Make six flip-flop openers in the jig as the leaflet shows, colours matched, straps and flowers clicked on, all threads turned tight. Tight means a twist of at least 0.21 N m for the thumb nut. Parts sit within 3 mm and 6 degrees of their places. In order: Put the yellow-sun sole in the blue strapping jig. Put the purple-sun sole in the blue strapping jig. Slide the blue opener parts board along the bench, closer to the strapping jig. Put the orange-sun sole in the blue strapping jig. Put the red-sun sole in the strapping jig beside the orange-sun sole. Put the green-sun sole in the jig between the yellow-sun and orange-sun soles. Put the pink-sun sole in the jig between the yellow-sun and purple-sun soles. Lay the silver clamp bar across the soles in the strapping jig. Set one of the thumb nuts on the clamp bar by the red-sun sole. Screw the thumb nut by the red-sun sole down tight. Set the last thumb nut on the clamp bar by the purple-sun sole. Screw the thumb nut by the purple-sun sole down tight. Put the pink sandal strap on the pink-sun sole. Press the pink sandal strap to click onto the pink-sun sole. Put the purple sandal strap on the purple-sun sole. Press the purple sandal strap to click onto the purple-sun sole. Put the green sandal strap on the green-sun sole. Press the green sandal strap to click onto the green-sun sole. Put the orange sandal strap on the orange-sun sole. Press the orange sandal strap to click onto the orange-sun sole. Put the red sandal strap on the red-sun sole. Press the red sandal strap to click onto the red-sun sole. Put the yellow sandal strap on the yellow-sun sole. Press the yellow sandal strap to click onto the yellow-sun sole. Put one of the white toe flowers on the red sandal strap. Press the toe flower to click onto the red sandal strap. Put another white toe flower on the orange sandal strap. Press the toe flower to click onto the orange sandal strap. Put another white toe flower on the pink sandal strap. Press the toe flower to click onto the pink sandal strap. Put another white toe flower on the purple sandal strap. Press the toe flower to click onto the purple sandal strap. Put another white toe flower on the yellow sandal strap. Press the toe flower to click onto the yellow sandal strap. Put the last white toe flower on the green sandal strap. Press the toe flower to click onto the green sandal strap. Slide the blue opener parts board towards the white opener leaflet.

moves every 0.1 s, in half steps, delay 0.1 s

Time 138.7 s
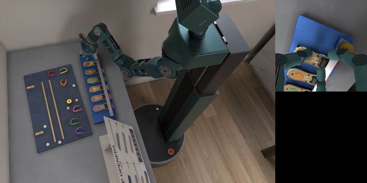C561 R451774455500600500598499518036t500472652i520512651m476514652e512750421

R507502544i505503502
R532500530
R548498513
R552500489i503502501
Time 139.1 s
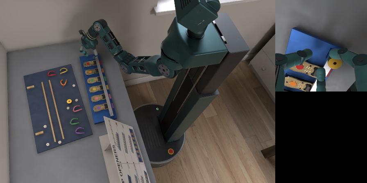C561 R452774463500600500598500518040t500472652i526515653m476514652e511747425

R544500467
R521500456i497498499
R493500456i495497498
R468500470
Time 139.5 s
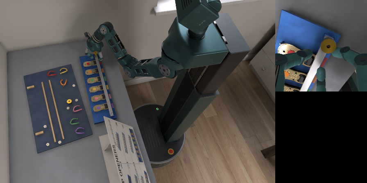C561 R459774457500600500598500518042t500472652i527516653m476514652e516752422

R454500489i497498499
R452500513
R460504532
R481504544i504502502
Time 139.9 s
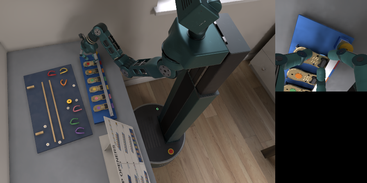C561 R451774455501600500598499518036t500472652i520512651m476514652e512750421

R505502546i505503502
R532500530i505503502
R548498513i505503502
R554500489
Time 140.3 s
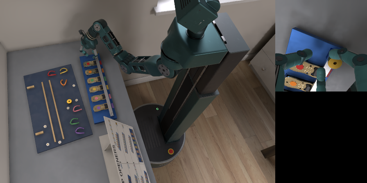C561 R452774463500600501598500518040t500472652i525515653m476514652e511747425

R546500467
R521500456i497498499
R493502456i496498498
R468502470
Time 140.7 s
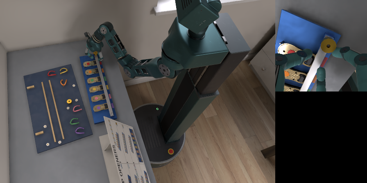C561 R459774457500600500598500518042t500472652i527516654m476514652e516752422

R454500489i498499499
R450498513i498499500
R458502533
R481504546i503502502
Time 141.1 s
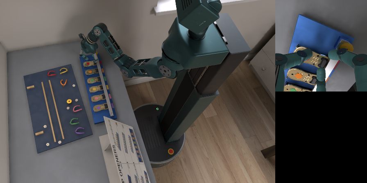C561 R451774455501600500598499518037t500472652i521512651m476514652e512750421

R507502544i504502501
R534500530i504503501
R544498515i503502501
R542500515
